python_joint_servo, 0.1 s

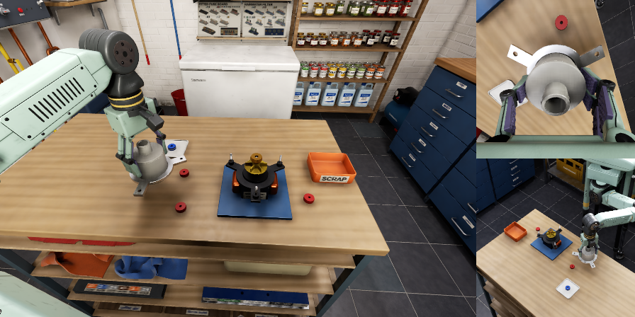R joints -67 108 72 99 69 104 98, 684 117 127, 0 0 -100, -71 70 0, 79. Torso joints 595. Base. Camera 239 -17 474, 75 -16 -65, -21 -98 0
arm.servo_j([-1.175, 1.879, 1.259, 1.729, 1.204, 1.813, 1.703])
arm.gripper.move(0.079)
torso.move(0.595)
base.move(0.000, 0.000, 0.000)

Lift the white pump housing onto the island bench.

arm.servo_j([-1.216, 1.834, 1.293, 1.701, 1.266, 1.800, 1.793])
arm.gripper.move(0.069)
